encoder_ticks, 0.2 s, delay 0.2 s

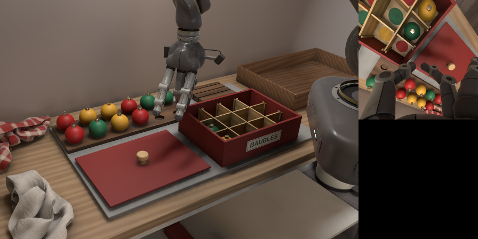R joints 30 32 -4 116 2 41 -134, 463 -239 141, 1 9 -100, 17 98 9, 11, tips 0 -18 176, 30 124 158, 0 16 178, -30 124 158. Torso joints 816. Base. Camera 308 712 628, 15 -86 -49, -98 -19 3
2389,2413,2001,3369,2067,2511,518,11,0,-18,176,30,124,158,0,16,178,-30,124,158,816,0,0,2048

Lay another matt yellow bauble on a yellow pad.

2298,2505,1960,3192,2075,2597,651,11,0,-18,175,30,125,156,0,16,178,-30,124,158,817,0,0,2048
